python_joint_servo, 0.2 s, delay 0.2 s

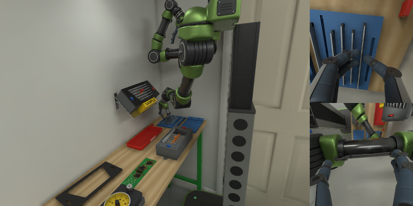R joints 2 80 130 1 110 -1, 253 -230 1513, 0 0 -100, 100 0 0, 126, tips 0 -75 146, 12 74 147, -12 74 147. L joints -59 34 57 -30 -69 -122, 439 -287 899, -6 1 -100, 99 -11 -7, 8, tips 0 13 145, 12 -12 147, -12 -11 146. Torso joints 708. Base. Camera -54 969 1471, 40 -86 -31, -92 -40 -7
right.servo_j([0.030, 1.392, 2.266, 0.021, 1.927, -0.015])
right.gripper.move(0.126)
right.move_thumb(0.000, -0.075, 0.146)
right.move_index(0.012, 0.074, 0.147)
right.move_middle(-0.012, 0.074, 0.147)
left.servo_j([-1.029, 0.595, 0.988, -0.528, -1.213, -2.130])
left.gripper.move(0.008)
left.move_thumb(0.000, 0.013, 0.145)
left.move_index(0.012, -0.012, 0.147)
left.move_middle(-0.012, -0.011, 0.146)
torso.move(0.708)
base.move(0.000, 0.000, 0.000)

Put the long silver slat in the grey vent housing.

left.servo_j([-1.030, 0.602, 0.931, -0.538, -1.171, -2.103])
left.gripper.move(0.007)
left.move_thumb(0.000, 0.012, 0.145)
left.move_index(0.012, -0.010, 0.147)
left.move_middle(-0.012, -0.010, 0.147)
